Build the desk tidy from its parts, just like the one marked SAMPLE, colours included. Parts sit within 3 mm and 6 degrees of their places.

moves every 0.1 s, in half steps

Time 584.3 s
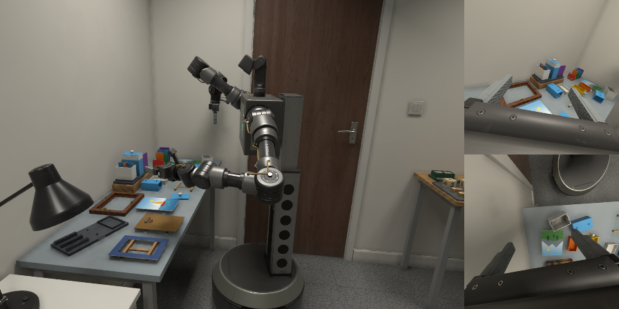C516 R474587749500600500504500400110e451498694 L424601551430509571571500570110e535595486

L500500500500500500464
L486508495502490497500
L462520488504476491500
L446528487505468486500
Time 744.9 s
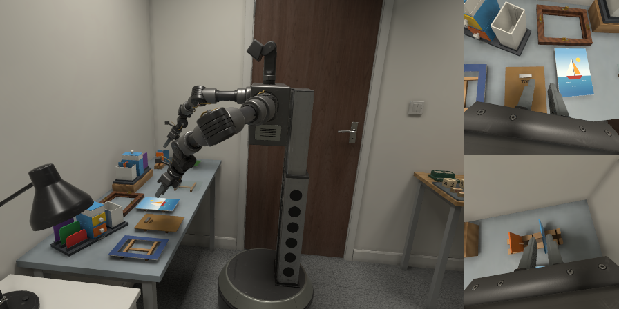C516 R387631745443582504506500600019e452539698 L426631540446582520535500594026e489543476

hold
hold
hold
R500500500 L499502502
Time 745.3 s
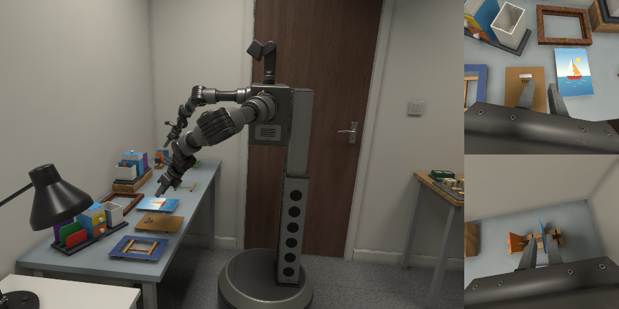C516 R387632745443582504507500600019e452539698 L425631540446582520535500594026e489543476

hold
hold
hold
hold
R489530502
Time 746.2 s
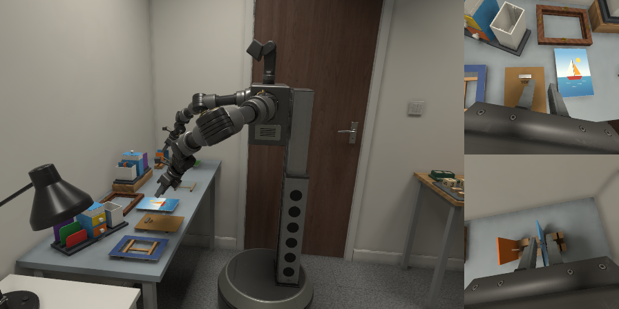C516 R382642745443582504506499600019e454551701 L425631540446582520535500594026e488543476

R498504499
hold
R500500500500500500481
hold
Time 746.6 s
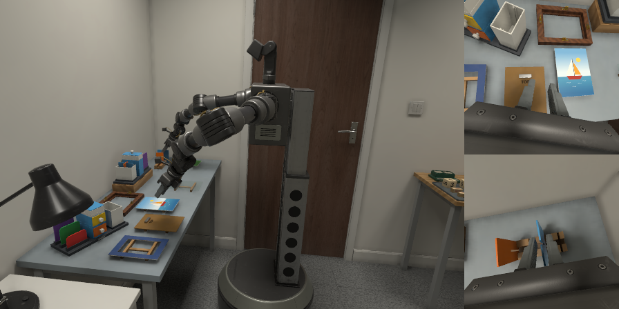C516 R382643745443582504506500600019e454552702 L425631540446582520535500594026e488543476

hold
hold
R500494500
R500474500
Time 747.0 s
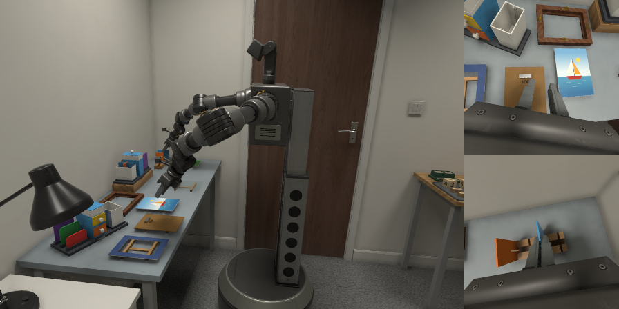C516 R382643745443582504506500600003e454551702 L425631540446582520535500594026e488543476

R500454500
R501464498
R501486498
hold
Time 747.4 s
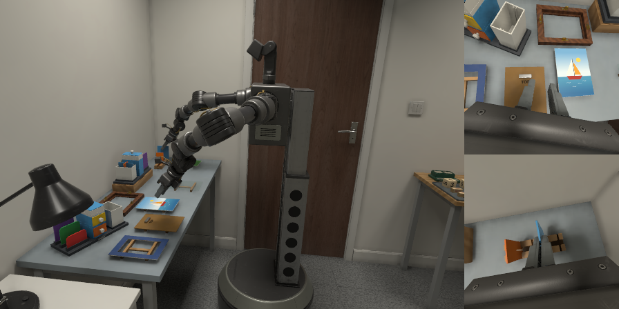C516 R382636745443582504506499600003e453547700 L425631540446582521535500594026e488543476

hold
R527470492500496500500
R556436483500494500500
R568418479500492500500
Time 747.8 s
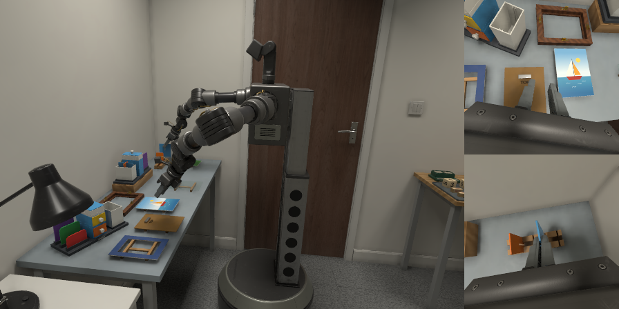C516 R387630744442582503504500600003e452540694 L425631541447582520535500593026e488543476

R568422479500492500500
R567426481500492500500e502432472
R569428482499492497500
R574434478498492499500
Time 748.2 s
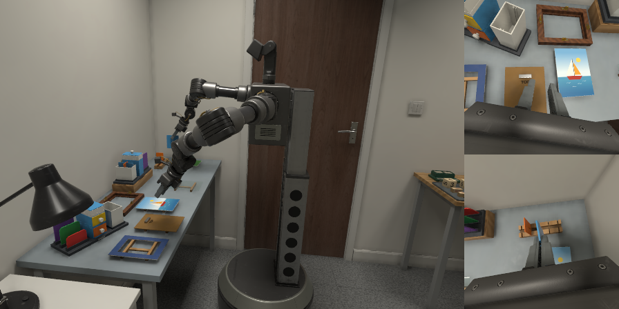C516 R402614739442582500499499600003e452526687 L425631540446582520535500594026e488543476

R579440477498492499500e511436495
R586448474498490499500e515426510
R590460472498488499500e520418524
R594474473498488499500e522422535
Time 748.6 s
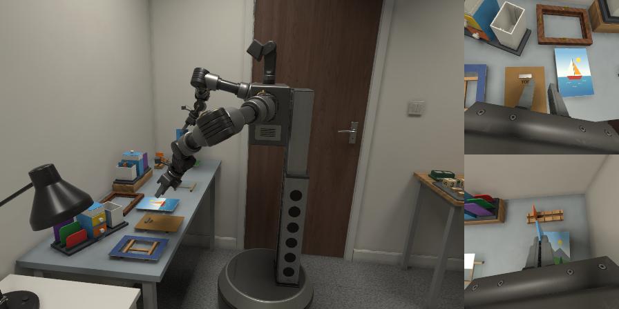C516 R420603734442581496492499600003e455511688 L425631540446582521535500593026e488543476

R598486471498490499500e524432546
R601494470498490499500e521448551
R594498470498490499500e526452564
R557500481498492499500e521466551
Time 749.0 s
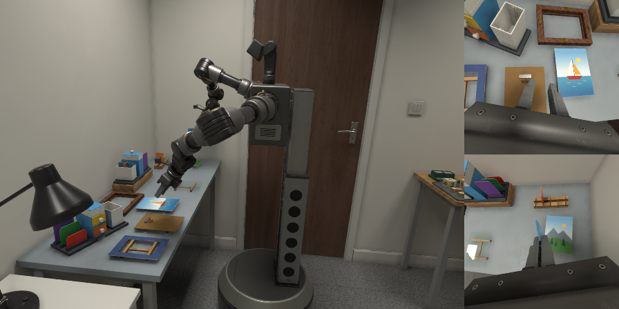C516 R440601728443581492485499599003e460499699 L425631540446582521535500593026e488543476

R522502493e508486523
R503502499
hold
hold
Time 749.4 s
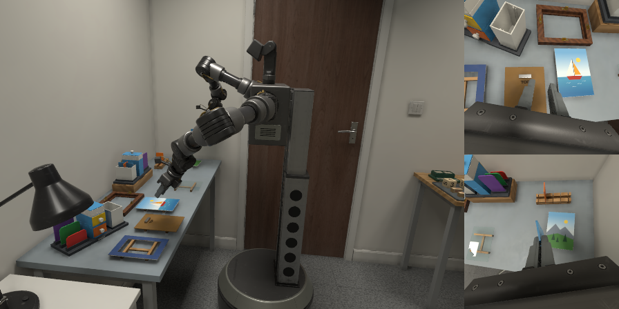C516 R443601727443582490483500599003e462497702 L425631540446582520535500594026e488543476

hold
R503498499
R502498501
R502498501
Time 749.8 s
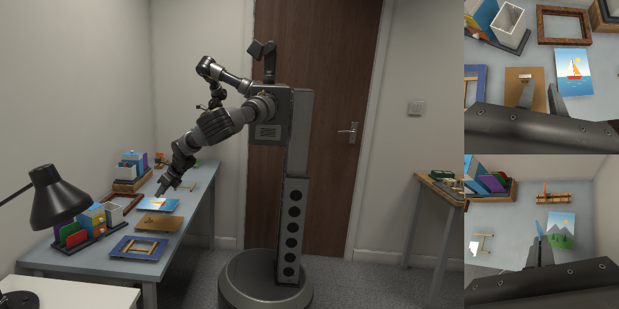C516 R443601727443582490483500599003e462497702 L425631540446582520535500594026e488543476

hold
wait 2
R500500500 B500500502
B500500508
B500500516
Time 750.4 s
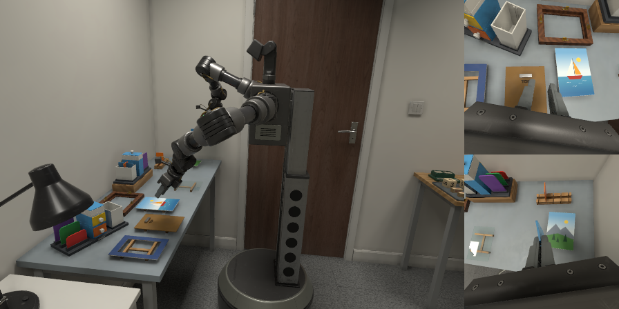C516 R442601726443582490483500598003e461497701 L426631539446582520535500594026e490543475

B500500526
R499498497 L502500497 B500500534
L502500497500498500500 B500500542
R499500497 B500500549
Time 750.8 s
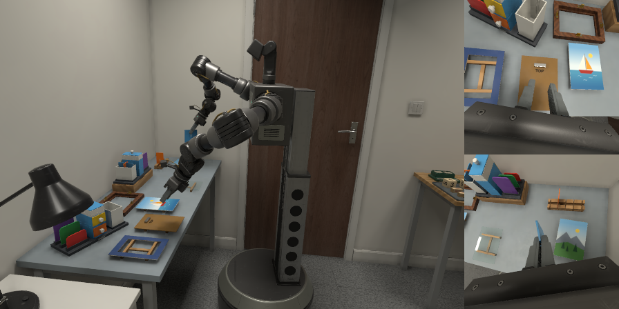C516 R433601714445582484473500596003e454497691 L435631526445582514525500597026e504543469

B500500556
B500500561
L501500498 B500500567
R501498498 B500500572
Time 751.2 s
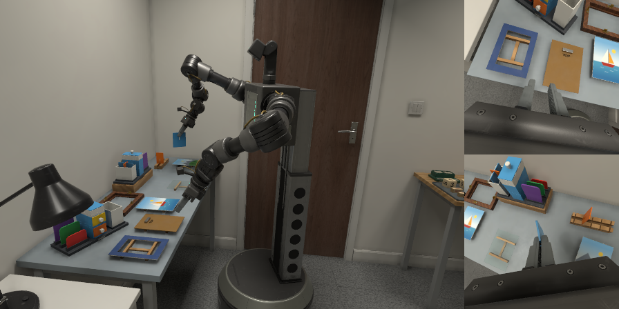C516 R418601689448582474456500590003e443497671 L454631505443582504506500600026e533543462

B500500575
B500500577
B500500581
R500500500 L503498499 B500500582
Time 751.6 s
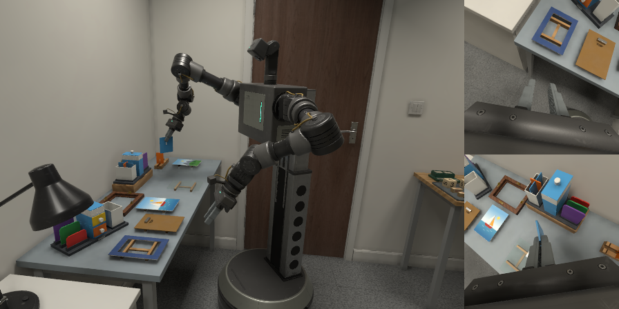C516 R406601655456582463436500577003e435497642 L485631484444582490483500599026e571543461

B500500583
B500500582
B500500580
B500500577
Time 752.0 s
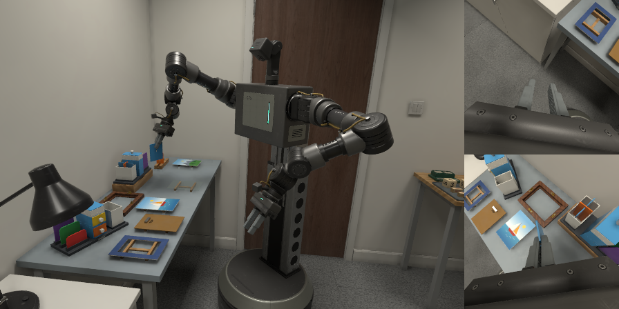C516 R402601616466582453419500559003e434497611 L521631470448582477459500591026e611543469

L499500502 B500500573
B500500570
B500500564
B500500557
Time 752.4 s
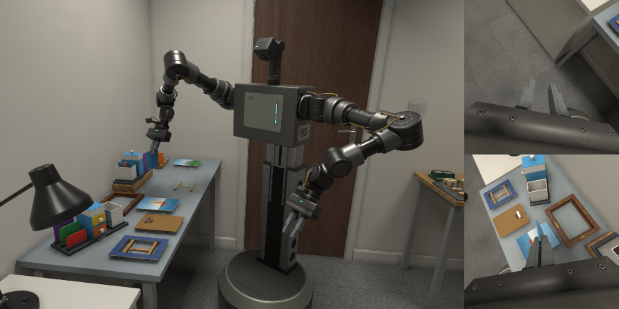C516 R407601583477582447408500540003e439497585 L554631466454582466441500580026e642543484

B500500552
R498500503 L497498501 B500500544
B500500537
B500500528
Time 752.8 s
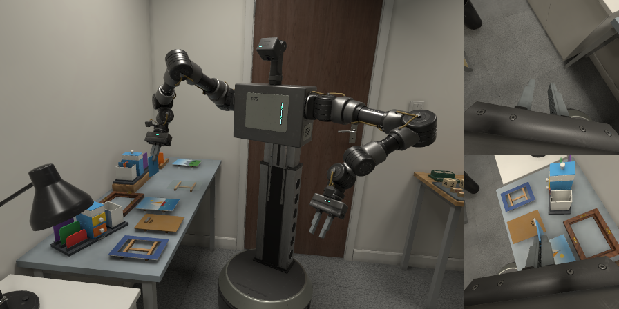C516 R414601563484582445404500527003e445497569 L575631467459582460430500571026e660543497

R499500502 B500500520
L497500501 B500500511
R499500504
R498500503 L497500501
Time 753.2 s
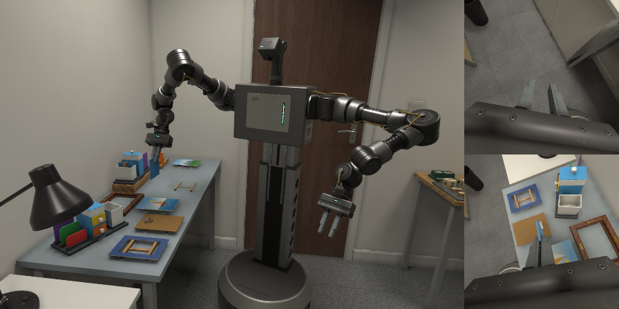C516 R416601558487582444403500523003e447497565 L581631468461582458427500569026e665543501

hold
hold
hold
R478500500500516500500
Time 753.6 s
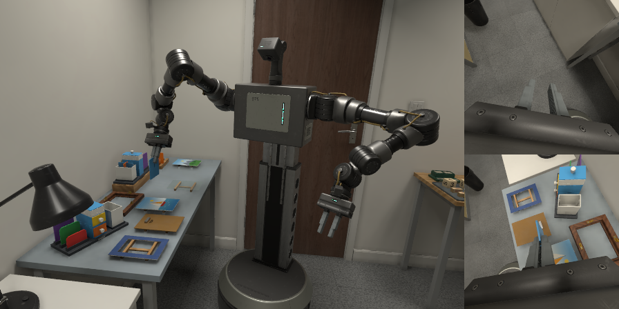C516 R416601558487582444403500523003e446497565 L581631468461582458427500569026e665543501

R454500502500532500500
R446500501500540500500
R446500501500540500500
R446498501500540500500
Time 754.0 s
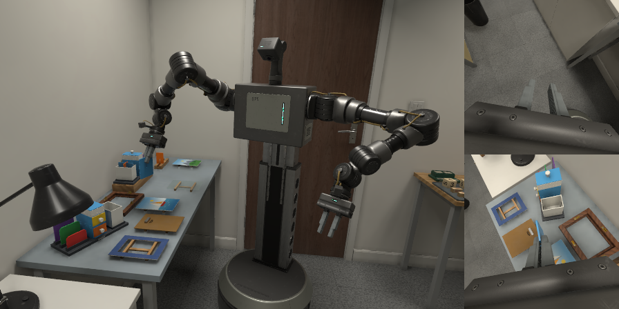C516 R405601558473582449412501548003e451500561 L581631468461582458427500569026e665543500

R447498502500540500500
R450500502501540503500
R450500499501540503500
R452500496500540500500e542522475
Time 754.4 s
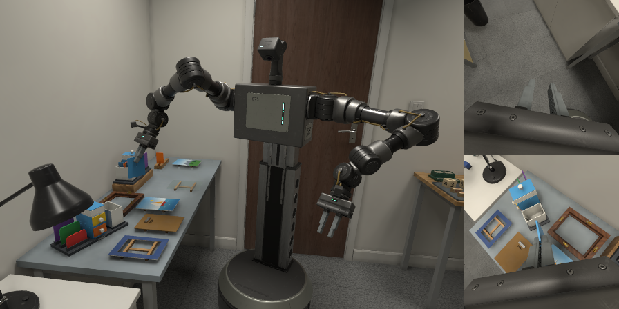C516 R394601558459582460430500572003e459505554 L581631468461582458427500569026e665543500

R458500490500540500500e539522479
R463500487500540500500
R468498483500540500500
R472500478502540501500
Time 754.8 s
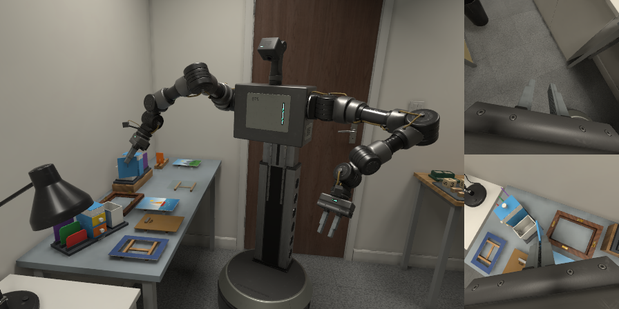C516 R386601555450582473454501589003e468510550 L581631468461582458427500569026e665543500

R476500471502540501500
R480500466500540500500
R482500463499540502500
R486504461499540502500
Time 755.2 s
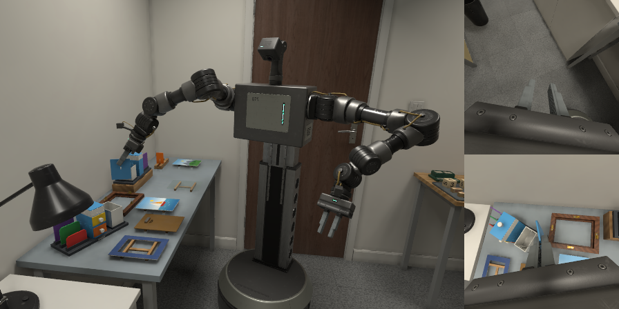C516 R381601548443582489482500598003e475515547 L581631468461582458427500569026e665543500

R489508460500540500500
R489512460500540500500
R487516462500540500500
R487524462498540499500
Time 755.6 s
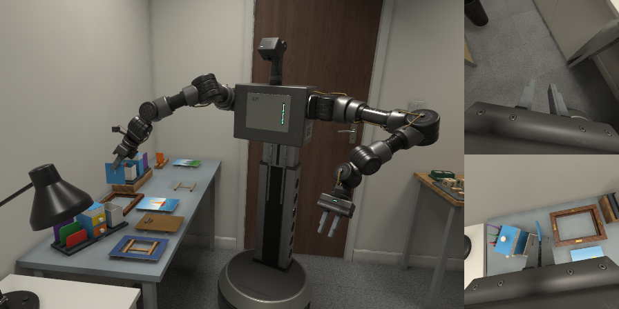C516 R378603540443582507512500599003e475520546 L581631468461582458427500569026e665543500

R489530463498538499500
R490538466500538500500
R490546466499538502500
R493554471499532502500
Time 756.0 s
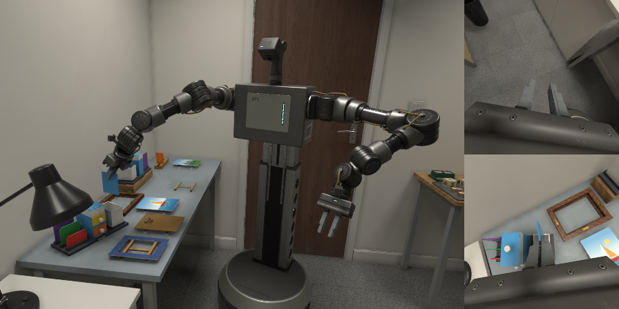C516 R376611532447582523540501592003e465527547 L581631468461582458427500569026e665543501

R494554477500524500500
R496534488498512499500
hold
hold
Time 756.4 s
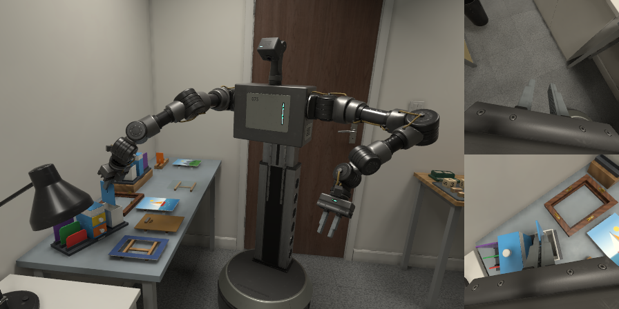C516 R375619529450582528550501586003e458534549 L581631468461582458427500569026e665543500

R504498501500500500500
R502500501
hold
hold
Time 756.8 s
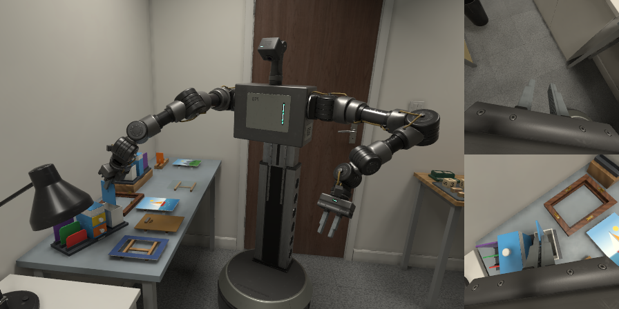C516 R375619529450582528550501586003e458534549 L581631468461582458427500569026e665543501

R498500499
R499500497
hold
hold
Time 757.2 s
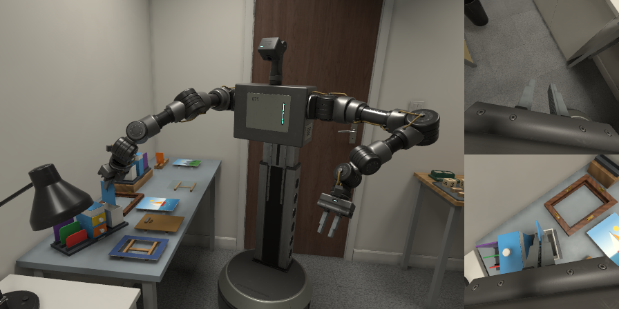C516 R375619528450582528550501586003e458535549 L581631468461582458427500569026e665543500

hold
R500508500
R500516500
R499520502502500501500
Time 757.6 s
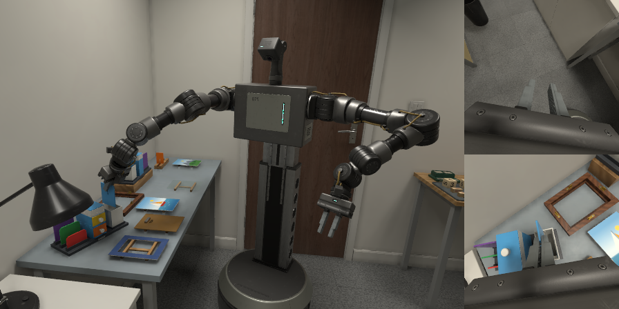C516 R375621528450582528550501586003e457536549 L581631468461582458427500569026e665543500

R499522502
R499530502
R500540500
R500548500
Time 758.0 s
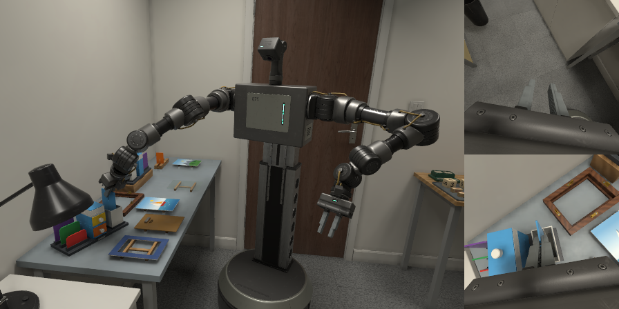C516 R375629529450582529550500586003e456541550 L581631468461582458427500569026e665543500

R500550500
R499548502
R500544500
R500534500
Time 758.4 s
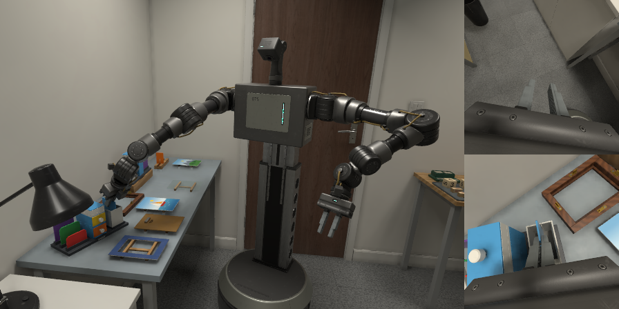C516 R375639529450582529550500586003e453550552 L581631468461582458427500569026e665543500

R500522500
R500510500
hold
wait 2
R500500500500500500510
